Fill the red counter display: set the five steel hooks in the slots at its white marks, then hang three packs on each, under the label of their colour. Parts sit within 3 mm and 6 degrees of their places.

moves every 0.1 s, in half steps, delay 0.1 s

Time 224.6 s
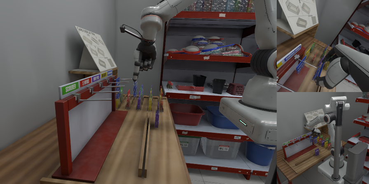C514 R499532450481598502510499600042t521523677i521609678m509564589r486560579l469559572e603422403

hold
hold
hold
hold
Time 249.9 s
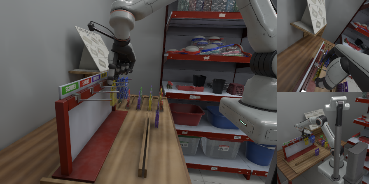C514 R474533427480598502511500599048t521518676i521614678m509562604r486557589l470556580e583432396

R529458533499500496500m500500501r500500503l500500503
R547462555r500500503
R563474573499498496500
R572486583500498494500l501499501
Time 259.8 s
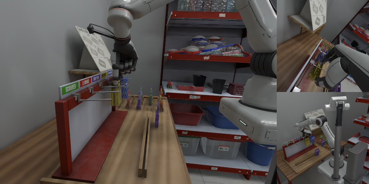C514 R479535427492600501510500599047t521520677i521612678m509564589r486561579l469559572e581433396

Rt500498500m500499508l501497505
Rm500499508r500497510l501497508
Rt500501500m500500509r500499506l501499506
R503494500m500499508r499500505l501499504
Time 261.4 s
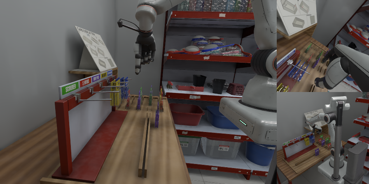C514 R507524462493600500510501600048t521519677i521614678m509562605r486557594l470555584e606422405

R574520589
R573524590501500499500
R573530590
R572534586
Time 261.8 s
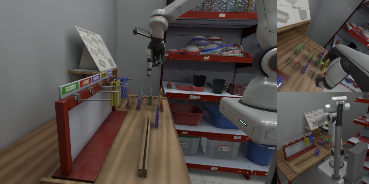C514 R525531484493600499509501600048t521519677i521614678m509562605r486557594l470555584e612420409

R570538585
R566546583
R565554581
R558556571503500500500
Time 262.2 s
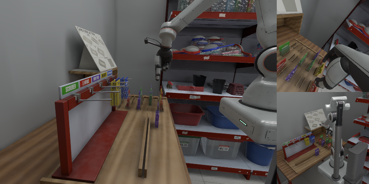C514 R538540501493600499509501600048t521519677i521614678m509562605r486557594l470555584e612421415

R548558556
R532550536
R515534516
R505516506
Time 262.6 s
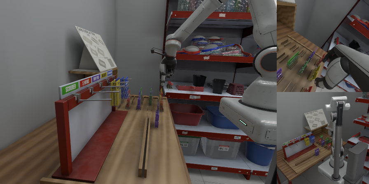C514 R545551510493600499509501600048t521519677i521614678m509562605r486557594l470555584e610423421

R500506500
hold
hold
R501498499
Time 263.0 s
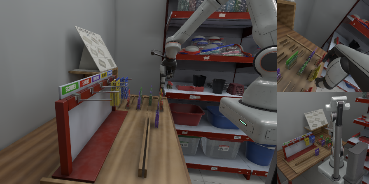C514 R545552510493600501509500600048t521519677i521614678m509562605r486557594l470555584e609423421

hold
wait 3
R500508497
R499520496
R502530496500498500500
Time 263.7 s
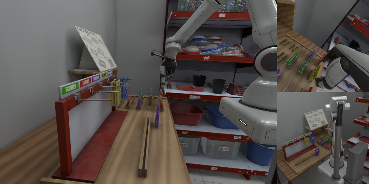C514 R545554509493600500509500600048t521519677i521614678m509562605r486557594l470555584e608424422

R502532496
R503528497
R501520499
R501510499
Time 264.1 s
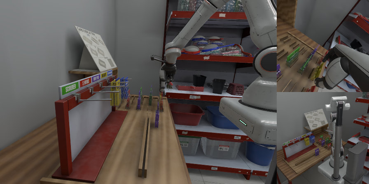C514 R545560509493600500508500600048t521519677i521614678m509562605r486557594l470555584e605426425

hold
hold
Rt500503500i500497500
Rt500505500i500495500
Ri500495500
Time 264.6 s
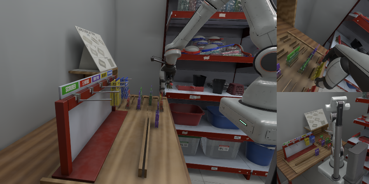C514 R545561509493600500508500600044t521521677i521611678m509562605r486557594l470555584e605426425

Rt500505500i500495500
Rt500502500i500497500
Rt501505499i501494499m500500498r500500498l500500498
Rt501509499i501490499m500499495r500500496l501500496
Rt501510499r500500496
Rt501512499i501489499m500500495r500500496l501501496
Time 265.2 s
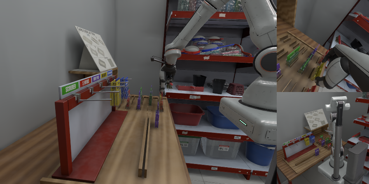C514 R545561509493600500508500600042t521522677i521609678m509562601r486557590l470556581e605426425

Rt500512499m500500495r500500496l501501496
Rr500500496
R501490499m500500496r500501496l500501497
R501478499m500500496r499501496l500501497
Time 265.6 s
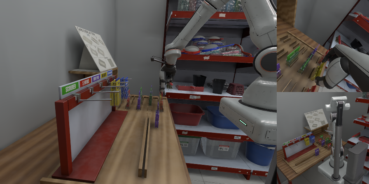C514 R545561509493600500508500600041t521523677i521609678m509562596r486557586l471557577e605425425

R500458500
R500440500m500500496r499501496l500501497
R500422497
R497408494m500501497l500501498
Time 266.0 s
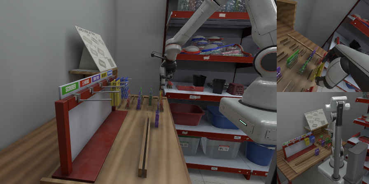C514 R545551509493600501509500600041t521523677i521609678m509562591r486558582l470558574e611422419

R488404487m500502498r500502498l500501499
R480408475
R469424453
R458444433
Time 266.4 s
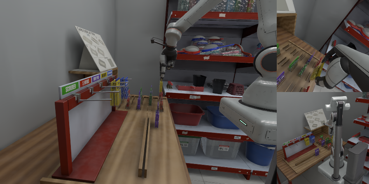C514 R541529503493600501509500600042t521523677i521609678m509564589r486560580l469559572e618419411

R451466415
R446482404
R446496398
R448504397
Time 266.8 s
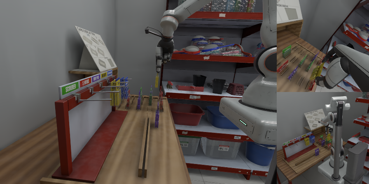C514 R531524486493600502509499600042t521523677i521609678m509564589r486560580l469559572e619418406

R449510395497500500500
R452512398
R450514397497500500500
R452514395
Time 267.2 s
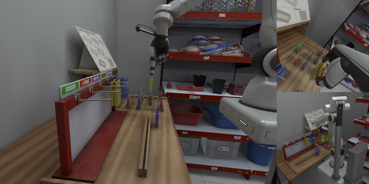C514 R520526463493600502509499600042t521523677i521609678m509564589r486560580l469559572e614419403

R451516394497500500500
R450516397
R452516401
R450514405
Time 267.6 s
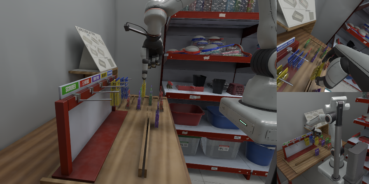C514 R509529441493600502510499599042t521523677i521609678m509564589r486560580l469559572e605421400

R450512426
R453510448
R465506473
R479500492
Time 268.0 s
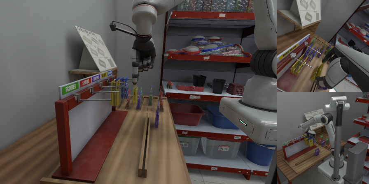C514 R498532426494600501510499600042t521523677i521609678m509564589r486560580l469559572e596425396

R492498500t502511499r500501499
hold
hold
hold
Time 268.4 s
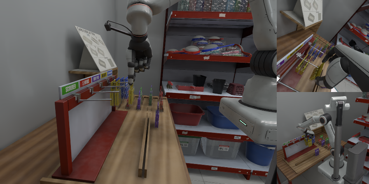C514 R496532425493600500509500600042t522523677i521609678m509564589r486561579l469559572e595425396

hold
R503498503
hold
hold
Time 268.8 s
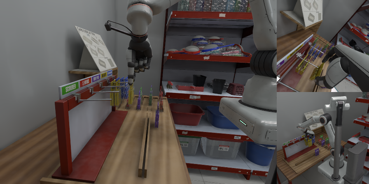C514 R496532426493600500509500600042t522523677i521609678m509564589r486561579l469559572e595425397

hold
R497498500
R490498501501500501500
R483500502
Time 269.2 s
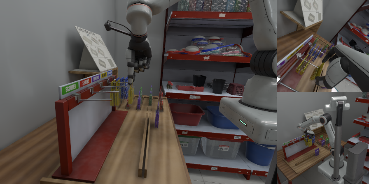C514 R494532426493600501509500600042t522523677i521609678m509564589r486561579l469559572e594426396

R479500503
R471502504
R467504502
R471504504
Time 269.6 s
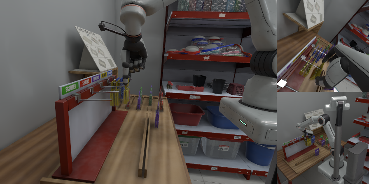C514 R487533426493600501510500600042t522523677i521609678m509564589r486561579l469559572e589429396

R481504503
R491504502t500511499
R499504501
R501502501
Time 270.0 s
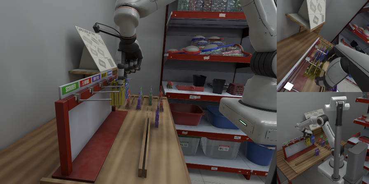C514 R485534426493600501510500600042t522523677i521609678m509564589r486561579l469559572e586430396

hold
hold
Rt500508499i501492499
Rt500503500i500497500
Rt500499500i500501500
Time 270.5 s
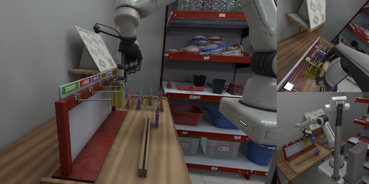C514 R485534426493600501509500600043t521523677i522609678m509564589r486561579l469559572e586430396

Rt500499500i500501500
Rt500498500i500502500
Rt500498500i500502500
Rt500496500i500504500
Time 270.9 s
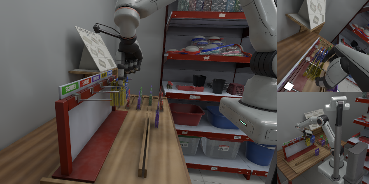C514 R485534426493600501509500600046t521520677i521612678m509564589r486561579l469559572e586430396

Ri500503500m500499503r500499502l500499502
Rt500498500m500499508r500499505l501498505
Rt500501500m500499508r500498505l501496506
Rm500500509r500498509l501498507
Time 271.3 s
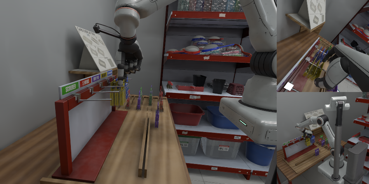C514 R485534426493600501509500600050t521518677i521615678m509563596r486559584l469557577e586430396

R503492500m500500508r500499506
R503482500m500499507r499500505l500500504
R506472500r500500503
R513466502r500500503l500500503
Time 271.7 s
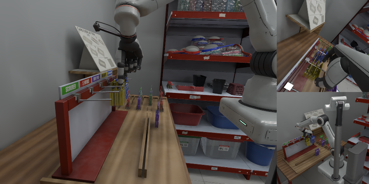C514 R485531426493600501509500600048t521519677i521615678m509562604r486558591l469556582e588429396

R533474500m500500501l501500502
R555486502r500499502l501500502
R579504501
R598518501
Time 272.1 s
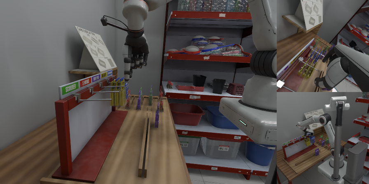C514 R496528427492600501509500600048t521519677i521615678m509562605r486557593l470556585e598424397

R605532500
R602540500
R593550502
R588558502500502497500
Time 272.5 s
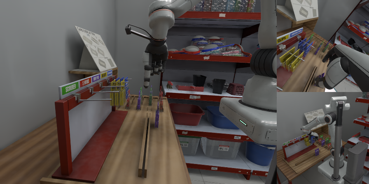C514 R521540427492600501509500600048t521519677i521615678m509562605r486557594l470556585e612419397

R568562501
R547562501
R525546501
R511528501
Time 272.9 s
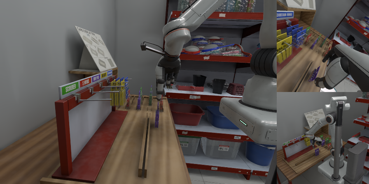C514 R529551427492600501510500600048t521519677i521615678m509562605r486557594l470556585e613419397

R504510499
hold
R501498501
hold
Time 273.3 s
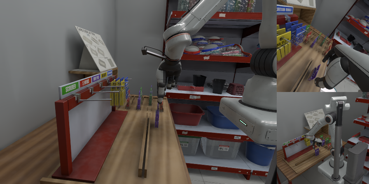C514 R530552427493600501510500599048t521519677i521615678m509562605r486557594l470556585e612420397

hold
hold
R500510500
R497520500
R497530500
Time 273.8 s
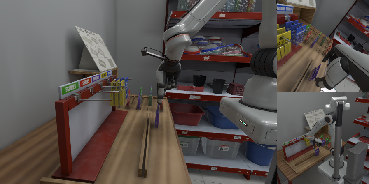C514 R529555426493600501510500599048t521519677i521615678m509562605r486557594l470556585e609420397

R497534500
R500530500
R501518501
R501508501
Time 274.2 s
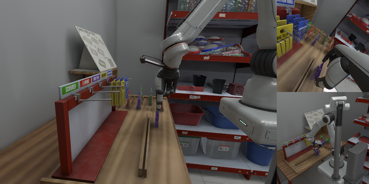C514 R529561426493600501510500599048t521519677i521615678m509562605r486557594l470556585e604422397

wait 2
Rt500503500i500497500
Rt500505500i500495500
hold
Rt500505500i500495500
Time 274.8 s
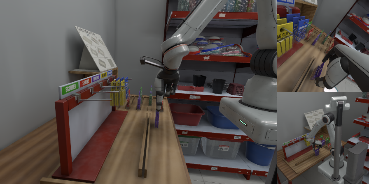C514 R529561426493600501510500599044t521522677i521611678m509562605r486557594l470556585e604422397

Rt500502499i500497499
Rt500505499i500494499m500500498r500500498l500500498
Rt501509499i501490499m500499495r500500496l501500496
Rt501510499r500500496
Rt500511499i501490499m500500495r500500496l501501496
Rt500512499i501490499m500500495r500500496l501501496
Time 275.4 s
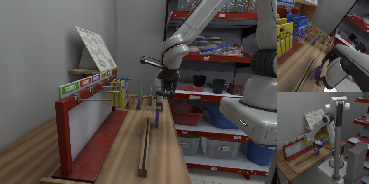C514 R529561426493600501510500599041t522523677i521609678m509561600r486557589l470556581e604422397

Rt500511499r500500496
R503490500t501511499i501489499m500500496r500501496l500501497
R501478499m500500496r500501496l500501497
R497460497
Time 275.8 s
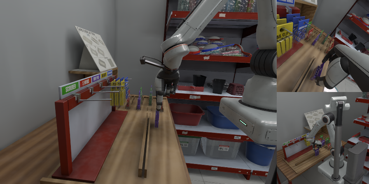C514 R529560426493600501510500599041t521523677i521609678m509561595r486557585l470557577e606421397

R492442494m500501496r499501496l500501497
R478432479
R463428458
R445434439m500502498r500502499l500501499
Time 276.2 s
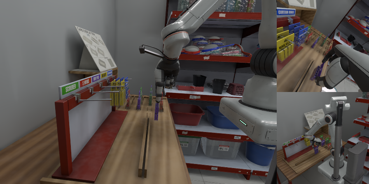C514 R525547423492600501510500599041t521523677i521609678m509562591r486558581l469558573e612420396

R435442427
R423454424
R416464430r499502499
R414476449
